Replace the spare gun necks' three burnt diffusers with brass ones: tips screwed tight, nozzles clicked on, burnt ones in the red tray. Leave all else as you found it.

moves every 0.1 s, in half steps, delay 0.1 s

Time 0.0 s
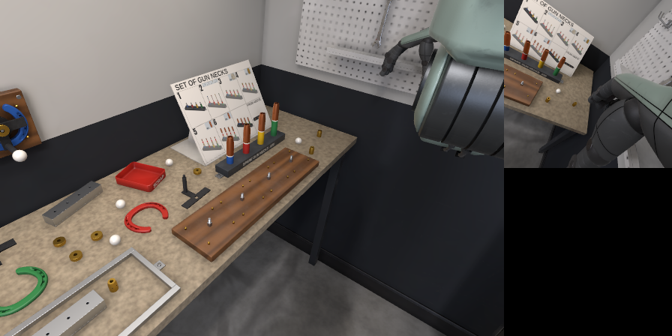C535 R619572488500600500437500577115t519487648i527625649m505626650r484626645e609568411

hold
Rm500498500
Ri497500500m500477498r500488501
Ri495500500m501448482r500451492
Ri493500499m502435455r502430465
Rm502452449r503439438
Rm502479463r504471444
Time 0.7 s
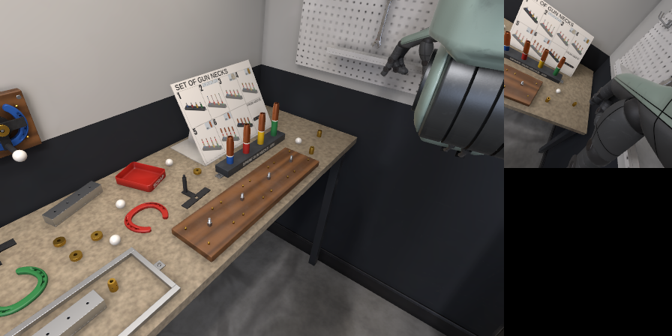C535 R619572489500600500437500577087t519487648i521622649m506563619r484564625e609568411

Rm501495485
Rm501498492
Ri500501500m500500495
R491502505500504500500t500503501i500497500m500500496r500500499
R477508515500508500500t500507501i500494500
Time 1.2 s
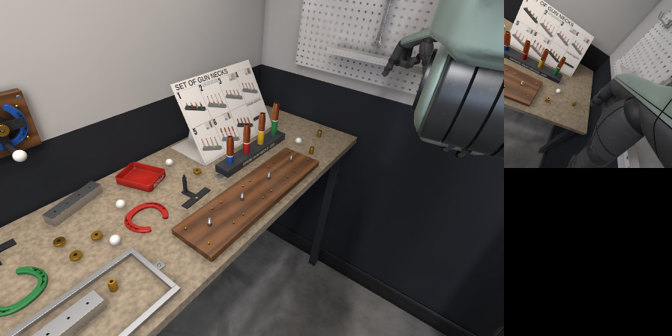C535 R619572489500600500437500578080t520487648i520620650m508552590r487548580e608569411

R460516526500514500500t500510501i500491500
R444526535500520500500t500511500i500490500
R431534543500524500500t500510500i500490500
R423540549500526500500t500511500i500489498
R419540553502528499500t500510500i500489492
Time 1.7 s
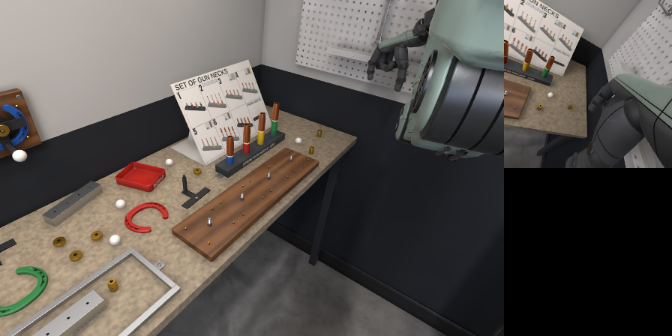C535 R603580499499600500454500589056t520503649i520604650m508552590r487548580e596576413

R419542553502530499500t500510496i501490487
R419544553502530499500t501511488i502491483
R419544553502530499500t501510484i502491488
R418544553500530500500t501508484i501491494
R418544553499530498500t501508490i500496498
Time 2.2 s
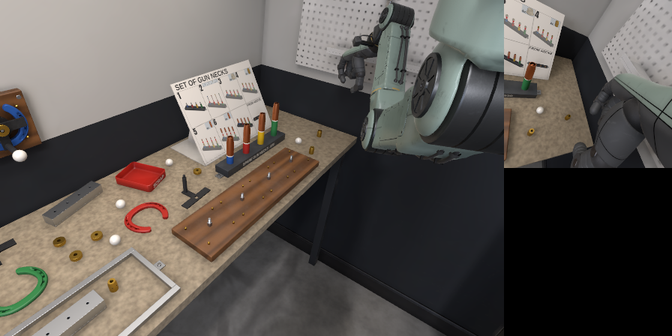C535 R583591512499600500478500598032t521519636i522588631m508552590r487548580e581581414

R419542553501528498500i500497500
R421542552502528499500i501498500
R430538545502526499500i500498500
R442532538504522499500t500501500
R456526529502516499500t500504500i500499500
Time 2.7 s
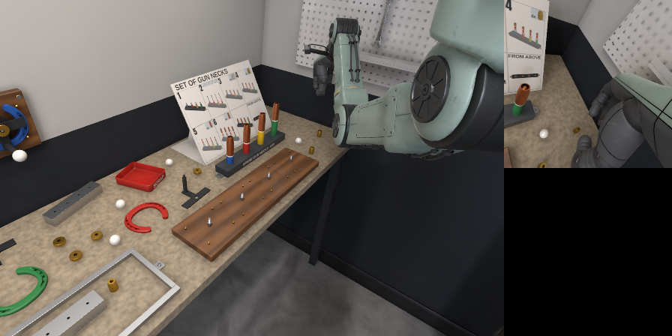C535 R562602526500600499504501600022t522526628i523583630m508552590r487548580e565580417

R471520521502512499500t501505499i501494498m500500498r500500499
R482512511t500501500i500499500m500500499r499500500
Rt500501500i500499500
R500500500i500503501m500500501
hold
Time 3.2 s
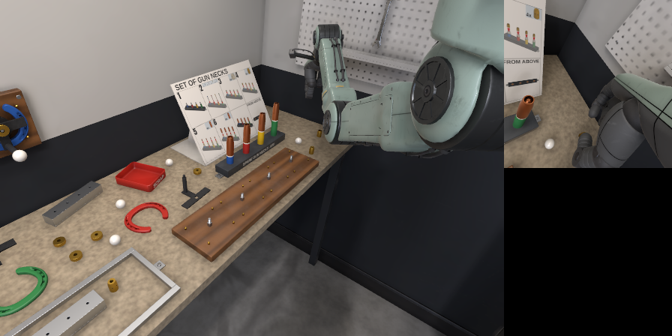C535 R556606530500600500511500599018t522530628i523581630m508552589r486548580e559578418

R500500500r501500500
R498500501
R496500499 B500500498
R495500497 B501500497
R497500497 B502500495
R493500496 B502500493
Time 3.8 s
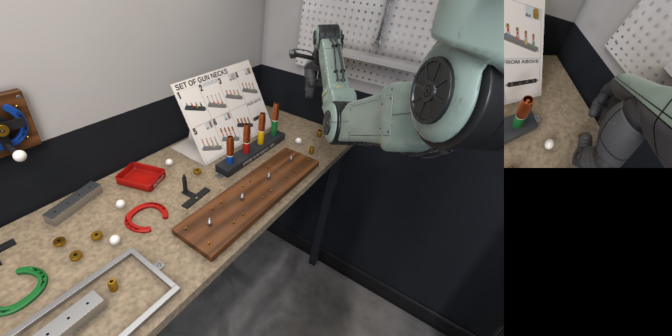C535 R557606530500600500511500599018t522530628i523583630m508552589r487548580e560579418

R490500495500498500500 B502500491
R486500494 B502500490
R481498493500496500500 B503500489
R477500492 B504500488
R473502493498496501500 B504500487
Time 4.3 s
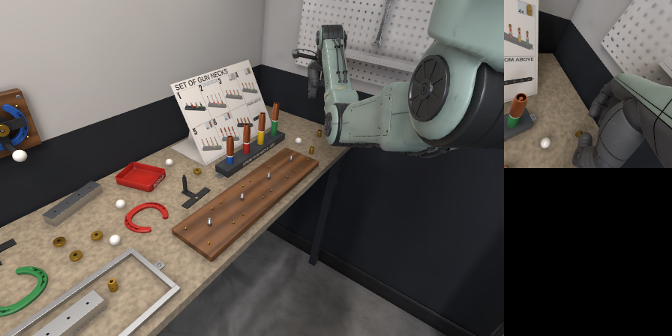C535 R560606530500600501513499599018t522530628i523583630m508552589r487548580e561580419

R469502492498494501500 B504500485
R466498491500494500500 B504500483
R465498487500494500500 B505500482
R461500486500494500500 B505500482
R453500489500494500500 B505500481
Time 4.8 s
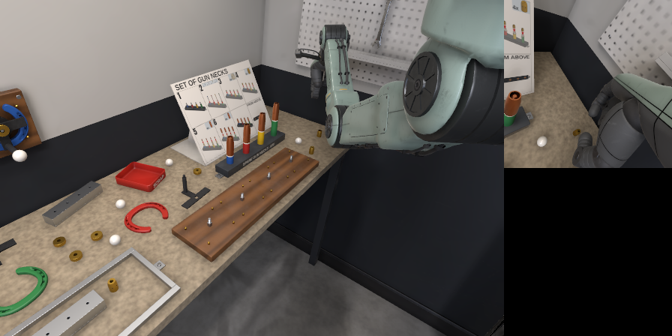C535 R562606530500600500514500599018t522530628i523583630m508552589r487548580e562582420

R451500489500494500500 B506500480
R452500487500492500500 B506500479
R450500485498492501500 B506500478
R448500486501492502500 B506500477
R444500487501492502500 B507500477
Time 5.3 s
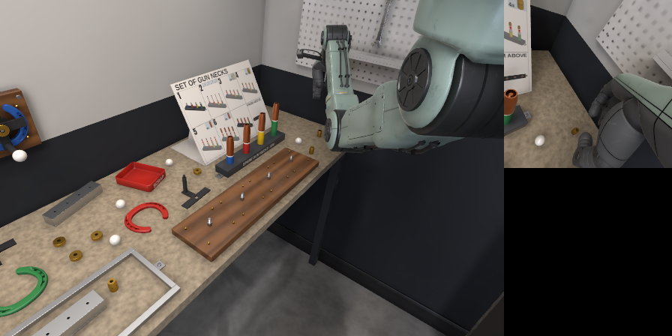C535 R564606530500600500515500599018t522530628i523583630m508552589r487548580e562586422

R442502486498490501500 B507500477
R440500486500490500500 B507500476
R440500486500492500500 B506500476
R439498484498490501500 B506500476
R439498484500490500500 B507500476
